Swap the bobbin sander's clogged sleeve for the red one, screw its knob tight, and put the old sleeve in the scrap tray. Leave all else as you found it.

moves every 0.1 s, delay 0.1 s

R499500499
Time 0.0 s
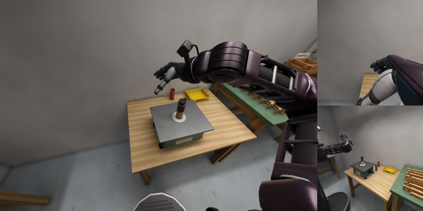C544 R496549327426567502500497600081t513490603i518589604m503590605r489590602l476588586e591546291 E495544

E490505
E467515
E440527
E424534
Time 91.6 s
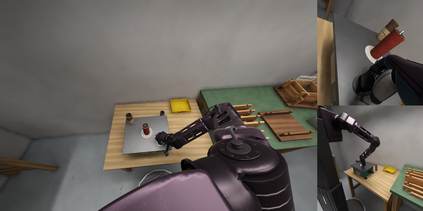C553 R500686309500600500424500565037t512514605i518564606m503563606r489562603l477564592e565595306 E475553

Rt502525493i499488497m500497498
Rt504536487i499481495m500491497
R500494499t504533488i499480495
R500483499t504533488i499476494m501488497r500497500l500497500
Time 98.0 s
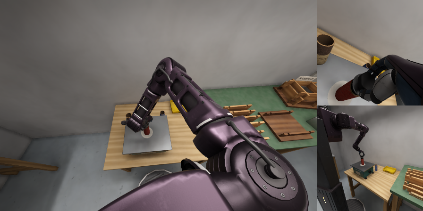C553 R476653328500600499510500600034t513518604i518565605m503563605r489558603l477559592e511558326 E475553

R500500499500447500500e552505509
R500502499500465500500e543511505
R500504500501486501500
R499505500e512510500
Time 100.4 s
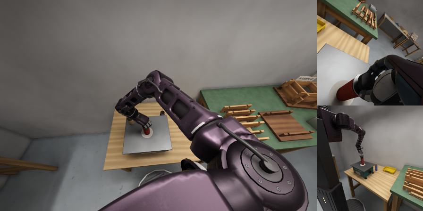C553 R475655328500600500589500455034t512517604i519564605m503562605r489558603l477559592e498567320 E475553

R501501500500558500500
R501501500500558500500
R501501500500559500500
R501501500500559500500
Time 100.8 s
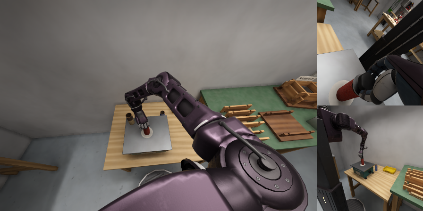C553 R475655328500600500531500405034t512517604i519564605m503562605r489558603l477559592e508570323 E475553

R501501500500559500500e552502511
R501501500500558500500
R501501500500559500500
R501501499500559500500t506530490i498480495m501491497
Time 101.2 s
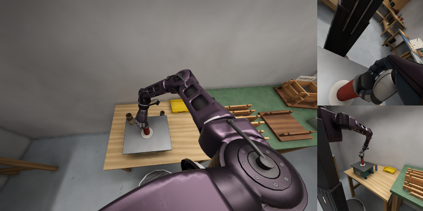C553 R475656328500600500455500411034t512517604i519564605m503563605r489558603l477559592e527569327 E475553

R501501499500560500500
R501501499500559501500
R500501498500559501500
R499500498499559501500t504531489
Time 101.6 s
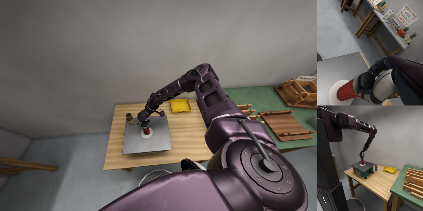C553 R475656328500600500405500470034t514517604i517564605m504562605r489558603l477559592e539562328 E475553

R499500498499559501500t504532489i499479495e490481503
R499501499500559500500e499501500
R500501499500559499500i499481495e512523496
R500501498500559499500t504532489m500493498e519543491
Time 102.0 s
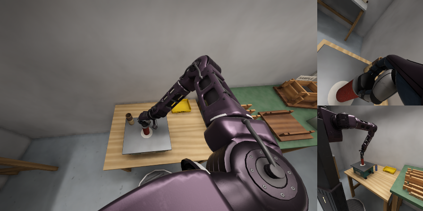C553 R475656328499600500411499547034t513516604i517563605m504561605r489558603l477559592e538561328 E475553

R500501499499559499500t504530490i500482495e513550488
R500501499499559499500t504529491i500483496m500494498
R500502499500558499500t504528492e476531493
R499502497500554499500e450501502
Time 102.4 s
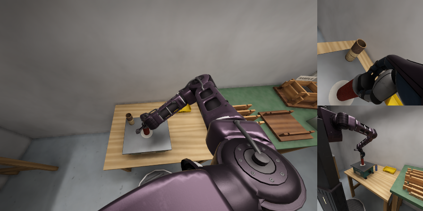C553 R475656328500600499471501596034t513516604i518563605m503562605r489558603l477559592e537577325 E475553

R499502498500550499500t504527492e429473506
R499501499500550499500e424462502
R500501500501555499500t504528491i499480495m501492498e431472493
R500501500501558499500t504530490i499479495m501491498e447484489
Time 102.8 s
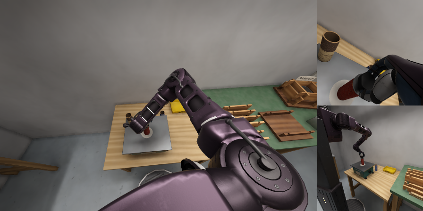C553 R475656328499600499538501593034t513517604i518564605m503562605r489558603l477559592e512567326 E475553

R500501501500559499500t504531489e460492488
R500501500500547499500e476499491
R500501500500527499500
Rt505530490i499480495
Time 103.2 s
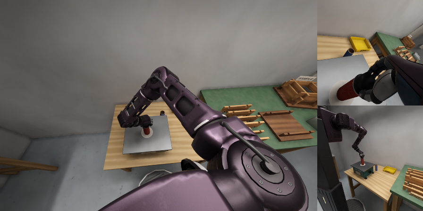C553 R475655328500600500584500554034t512517604i518564605m503562605r489558603l477559592e502565322 E475553

hold
Rt505529491m501492498
Rt503522494i499485497m500494498
R500500501t501508499i500495500m500498500
R500500502500500500500t500499500i500501500m500501500r500501500l500501500
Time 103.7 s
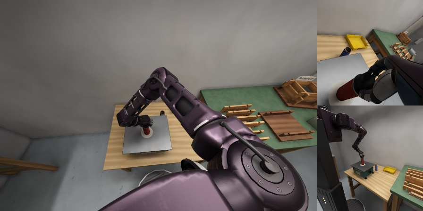C553 R475655328500600500585500553034t513517604i518564605m503562605r489558603l477559592e501565322 E475553

R500500501500498500500t500497500i500503500m500503500r500504500l500504500
R500500501500495500500t500496500i500505500m500505500r500506500l500506500
R500500500500486500500t501491499i500509500m500509500r500511500l500511500
R500499499501476500500i500504500m500505500r500510500e499491501
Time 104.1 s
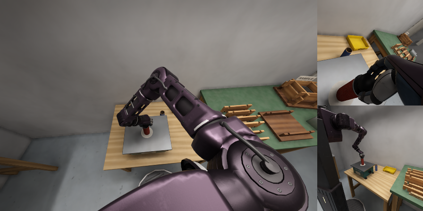C553 R475655328500600499582500557043t512512605i518568606m503566605r489563603l477564592e502564322 E475553

R500499498501461500500t501496500l500505500e506489504
R500499498500450500500t500501500l500503500e524499509
R500500498499444500500i500499500e539503513
R501500499500443501500t500502500l500501500e546507512
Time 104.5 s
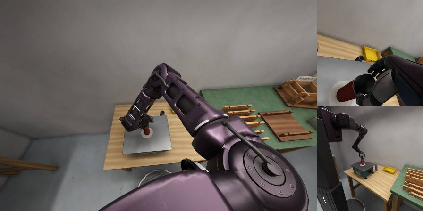C553 R476656328501600500539500592052t513507604i518571606m503571605r489571603l477573592e510563325 E475553

R500500499500443501500e554508510
R500500499500443501500e564510507
R500500499500442500500e567511502
R500499500501442501500e558503499
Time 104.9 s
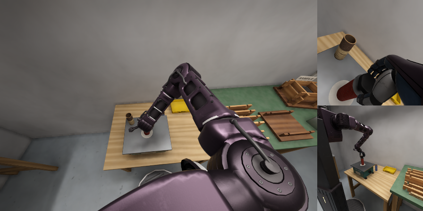C553 R475656328500600499464501593050t513508604i518571606m503570605r489571603l477573592e531566328 E475553

R500499500501442501500
R499499500500443501500
R499500500500442500500
R499499500499442500500
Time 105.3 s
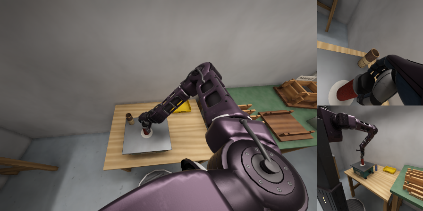C553 R475656328500600500408500540050t513508604i518571606m503570605r489571603l477573592e539561328 E475553

R500499500499442500500
R500499500499442501500e483500501
R499499500500443501500e485513499
R499499500500443500500e485523497
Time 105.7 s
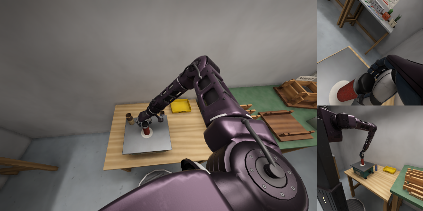C553 R475656328499600500408499461050t513508604i518571606m503570605r489571603l477573592e534560328 E475553

R500500500500443499500e480527495
R501500499500442499500
R500500499501443499500e462520493
R498499499501444499500
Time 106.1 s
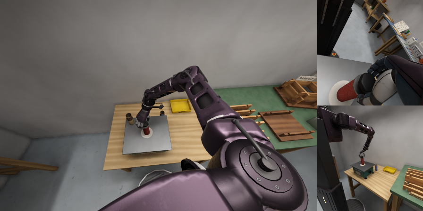C553 R475656328499600500462499408050t513508604i518571606m503570605r489571603l477573592e523569326 E475553

R499500498500442499500
R499499498500442500500
R498500498500443500500e456493488
R498499498501443500500e458485489
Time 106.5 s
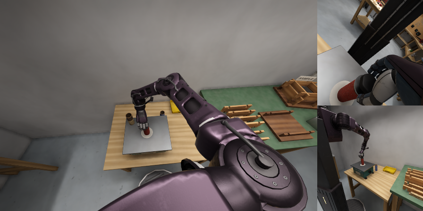C553 R476656328499600500539500408050t513508604i518571606m503570605r489571603l477573592e507571322 E475553

R498499499501443499500
R499499498500442499500
R499500498500442500500
R500499499500442500500
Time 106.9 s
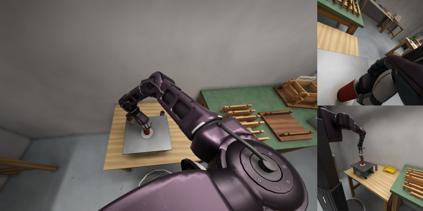C553 R476656328500600500592500462050t513508604i518571606m503570605r489571603l477573592e496565319 E475553

R500499499500442500500e493482499
R500499498500443500500e500485502
R500500498500443500500e510490506
R500500499501442500500e514494508
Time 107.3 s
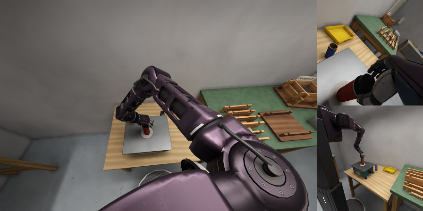C553 R476656328500600499592500539050t513508604i518571606m503570605r489571603l477573592e496560320 E475553

R499500499501443501500e520497510
R499500499500444501500e531504513
R499499499500444501500e546509516
R500499499500446501500e546507514
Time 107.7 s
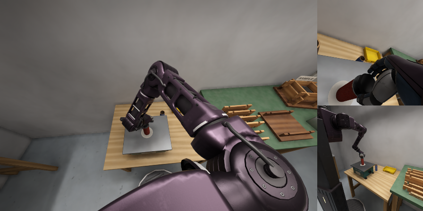C553 R475656328500600499537501593050t513508604i518571606m503570605r489571603l477573592e507561325 E475553

R500499499501464501500
hold
hold
hold
